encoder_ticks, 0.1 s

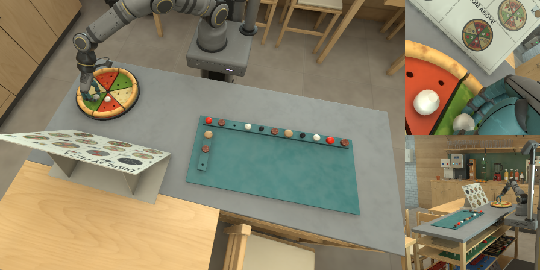R joints 39 51 -21 68 57 46 -73, 488 -405 33, 0 0 -100, 98 -18 0, 17, tips 13 24 105, 19 54 106, 4 53 106. Torso joints 464. Base. Camera 880 164 763, -40 -11 -91, -24 97 -1
2488,2628,1810,2817,2702,2572,1212,17,13,24,105,19,54,106,4,53,106,464,0,0,2048

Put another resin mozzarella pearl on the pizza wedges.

2492,2631,1816,2818,2708,2569,1205,2,14,38,101,18,44,103,4,49,105,464,0,0,2048
